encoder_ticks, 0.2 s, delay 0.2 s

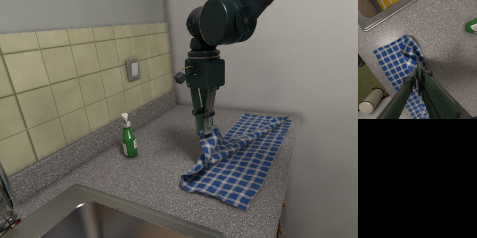R joints 3 8 130 0 89 90, 632 -28 147, 1 1 -100, 100 -5 1, 2. Torso joints 179. Camera 89 418 454, 78 -50 -36, -56 -82 -8
2080,2135,3525,2052,3065,3072,2,179

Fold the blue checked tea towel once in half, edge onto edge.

2067,2050,3551,2050,3073,2924,0,179
